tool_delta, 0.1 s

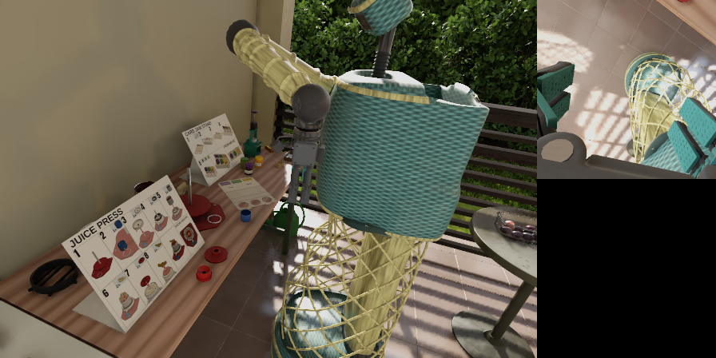R 111 396 697, 0 100 0, 12 0 99, 112. Base. Camera 774, 4 47 88, 100 -8 0

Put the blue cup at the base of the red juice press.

R498500499500500500500 B522500516
